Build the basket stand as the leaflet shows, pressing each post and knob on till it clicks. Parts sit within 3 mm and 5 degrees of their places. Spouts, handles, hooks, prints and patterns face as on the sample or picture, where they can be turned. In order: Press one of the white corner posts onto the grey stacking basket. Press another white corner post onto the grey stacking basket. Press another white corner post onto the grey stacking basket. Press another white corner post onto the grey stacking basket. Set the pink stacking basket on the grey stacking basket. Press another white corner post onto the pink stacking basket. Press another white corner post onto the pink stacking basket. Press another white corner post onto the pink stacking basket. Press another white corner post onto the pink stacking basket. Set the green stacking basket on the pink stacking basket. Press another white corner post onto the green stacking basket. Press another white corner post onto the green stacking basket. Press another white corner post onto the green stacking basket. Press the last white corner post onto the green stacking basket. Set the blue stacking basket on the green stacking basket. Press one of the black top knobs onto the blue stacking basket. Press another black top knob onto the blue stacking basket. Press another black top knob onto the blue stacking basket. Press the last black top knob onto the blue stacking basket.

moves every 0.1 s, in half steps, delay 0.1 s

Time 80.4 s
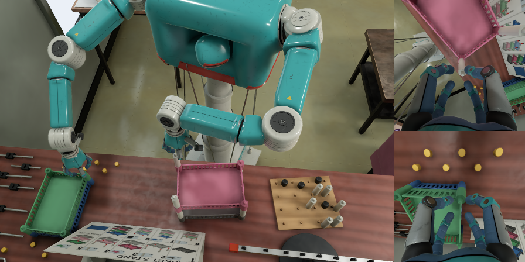C558 R374756377493599491561498421035t500476623i524500623m500524623r476500623e381671446 L477716373500600500511500401030t500522623i522500623m500478623r478500623e546657354

L608530477
L606536477
L604534477
L606534477
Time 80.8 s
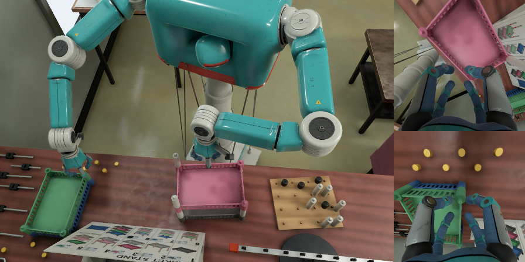C558 R374756377493599491561498421035t500476623i524500623m500524623r476500623e381671446 L497720368500600500510500401031t500523623i522500623m500478623r478500623e570659351

L606536477
L604536477
L604534477e594484528
L604534477
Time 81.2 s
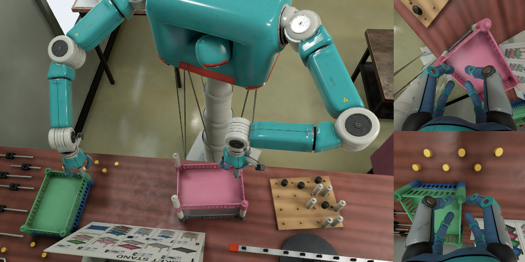C558 R374756377493599491561498421035t500476623i524500623m500524623r476500623e381671446 L522729362500600500510500401031t500523623i522500623m500478623r478500623e592659355

L604534477
L606534477
L606534477
L604534475
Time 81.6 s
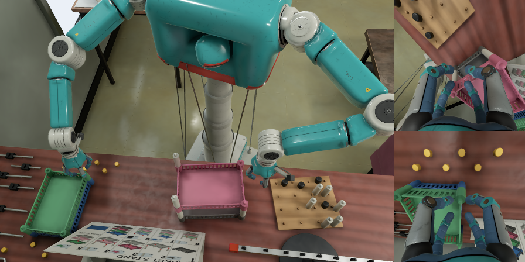C558 R374756377493599492561498421035t500476623i524500623m500524623r476500623e381671446 L545737357500600500510500401031t500523623i522500623m500478623r478500623e611655363

L604534477
L604536477
L604536477e538478533
L604536477e527482527
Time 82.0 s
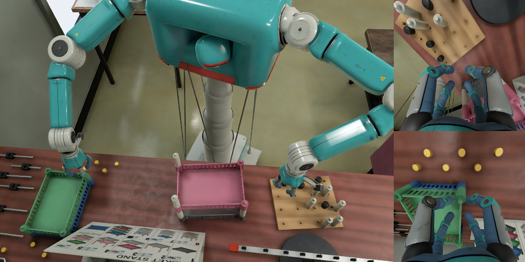C558 R374756377493599491561498421035t500476623i524500623m500524623r476500623e381671446 L567745352500600500510500401031t500523623i522500623m500478623r478500623e623651372

L600536476
L583540480
L560542487
L532528495
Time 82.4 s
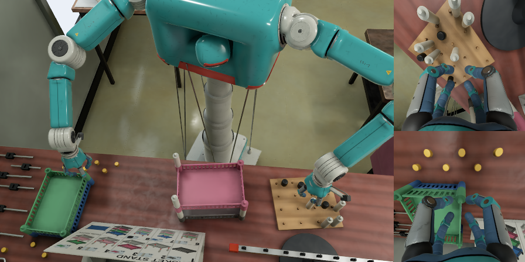C558 R374756377493599491561498421035t500476623i524500623m500524623r476500623e381671446 L588754347500600500510500401031t500523623i522500623m500478623r478500623e628648377

L510514500
hold
hold
hold
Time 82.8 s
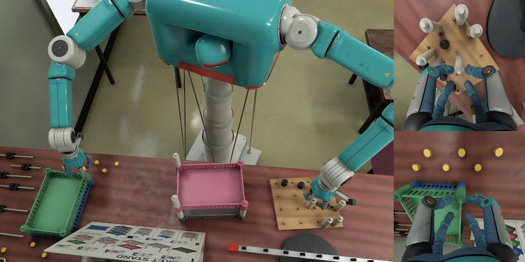C558 R374756377493599491561498421035t500476623i524500623m500524623r476500623e381671446 L592758346500600500510500401031t500523623i522500623m500478623r478500623e629651377

L500516500
L500534502
L500542502
L502538500
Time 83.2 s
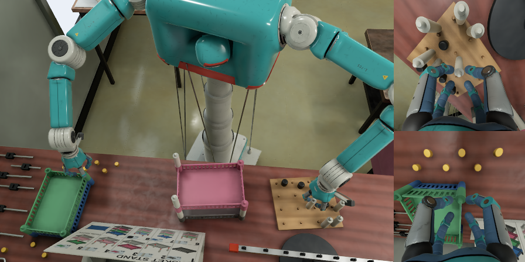C558 R374756377493599491561498421035t500476623i524500623m500524623r476500623e381671446 L592762346500600500510500401031t500523623i522500623m500478623r478500623e628653376

L502524502
hold
L500498502
hold
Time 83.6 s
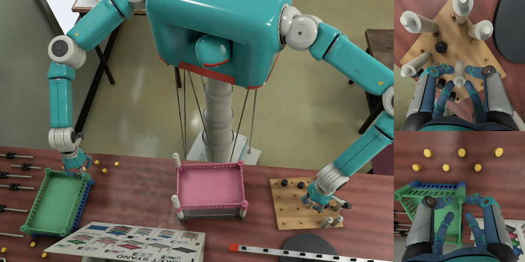C558 R374756377493599491561498421035t500476623i524500623m500524623r476500623e381671446 L592768346500600500510500401031t500523623i522500623m500478623r478500623e626658376

Lt500496500i496500500m500504500r504500500
Lt500489500i489500500m500511500r511500500
Lt500491496i487500494m500514494r514500494
Lt500498500i498500500m500503500r503500500
Lt500493497i490500495m500511495r510500495
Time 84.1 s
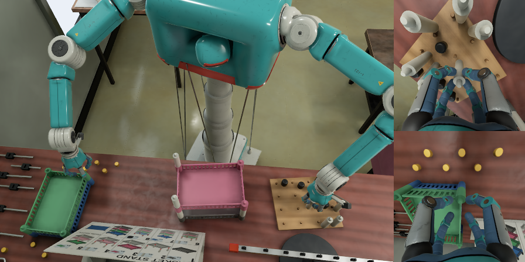C558 R374756377493599491561498421035t500476623i524500623m500524623r476500623e381671446 L592768346500600500510500401017t500515623i515500623m500484623r484500623e626658376

Lt500479488i472500482m500528481r528500481
Lt500469476i460500463m500541462r541500462
Lt500468473i458500458m500542457r542500457
Lr541500458
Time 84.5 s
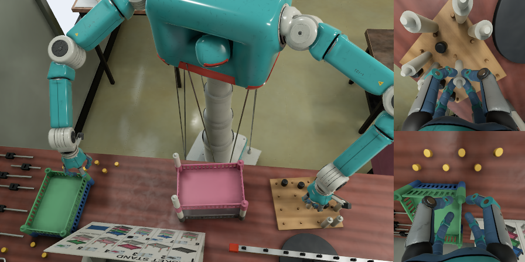C558 R374756377493599491561498421035t500476623i524500623m500524623r476500623e381671446 L592768346500600500510500401015t500514622i514500622m500486622r486500622e626658376

Lt500469474i459500459
hold
hold
L500480500
L498460502
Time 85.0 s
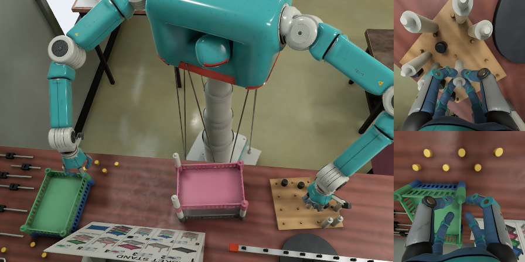C558 R374756377493599491561498421035t500476623i524500623m500524623r476500623e381671446 L592768346500600500510500401014t500513621i514500622m500486622r486500622e626658376

L488438499
L476424499500498500500
L454424494500496500500
L434430491500494500500
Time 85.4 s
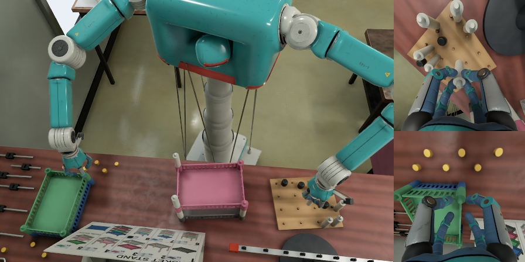C558 R374756377493599491561498421035t500476623i524500623m500524623r476500623e381671446 L589756346500600500511500401014t500513621i514500622m500486622r486500622e628650377

L420438490500494500500e477486474
L414444491500494500500
L412446490500494500500
L412448490500492500500
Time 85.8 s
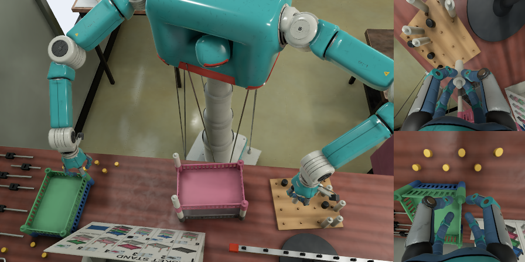C558 R374756377493599491561498421035t500476623i524500623m500524623r476500623e381671446 L571742343500600500515500401014t500513621i514500622m500486622r486500622e624647372

L414448489500492500500
L414448491500494500500
L412448490500494500500
L412448488500494500500
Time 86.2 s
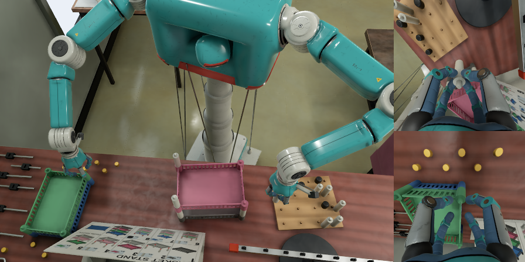C558 R374756377493599491561498421035t500476623i524500623m500524623r476500623e381671446 L552731341500600500521500402014t500513621i514500622m500486622r486500622e615648365

L412448488500494500500
L414452491500494500500
L428468494
L444486493500498500500e453504481
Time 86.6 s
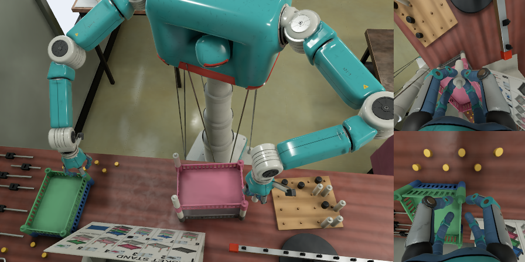C558 R374756377493599491561498421035t500476623i524500623m500524623r476500623e381671446 L533721338501600500525500403014t500513621i514500622m500486622r486500622e602649357

L470500497500498502500e474504490
L492506500e489500495
Le500504500
hold
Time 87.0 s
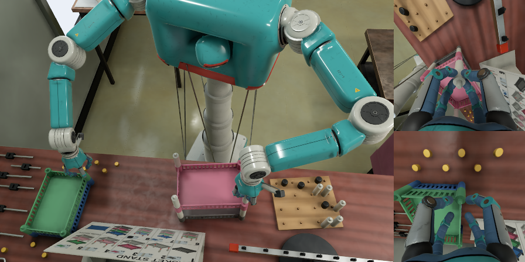C558 R374756377493599492561498421035t500476623i524500623m500524623r476500623e381671447 L527722337500600500526500403014t500513621i514500622m500486622r486500622e595650354

hold
hold
hold
hold
L501512504
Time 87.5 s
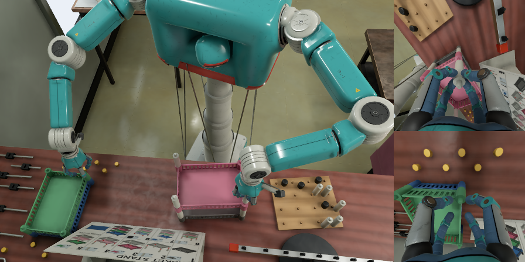C558 R374756377493599491561498421035t500476623i524500623m500524623r476500623e381671446 L527722337500600500526500403014t500513621i514500622m500486622r486500622e595650354

L501526506
L501528504
L502520502
L502516502
